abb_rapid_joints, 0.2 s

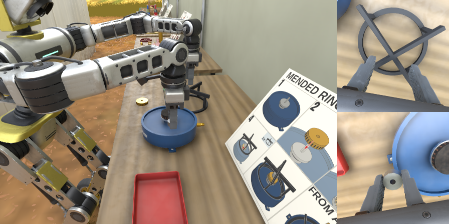R joints 94 15 -88 64 -88 95 -148, 543 -76 114, 0 0 -100, -30 95 0, 29. L joints 101 37 -98 70 -81 92 -131, 550 252 123, 0 0 -100, -30 95 0, 56. Torso joints 323. Base. Camera 644 -583 458, -19 84 -51, 98 22 -1
T_ROB_R: MoveAbsJ [94.2,15.1,-87.8,64.3,-87.5,94.8,-147.9], vmax, fine, tool0;
T_ROB_R: g_MoveTo 28.7;
T_ROB_L: MoveAbsJ [101.0,37.3,-98.5,69.5,-81.1,91.5,-130.5], vmax, fine, tool0;
T_ROB_L: g_MoveTo 55.9;
Set_torso [322.6];
Set_base [0.0,0.0,0.0];

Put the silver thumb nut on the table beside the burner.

T_ROB_R: MoveAbsJ [91.1,19.1,-89.1,63.9,-89.4,91.6,-143.0], vmax, fine, tool0;
T_ROB_R: g_MoveTo 0.8;
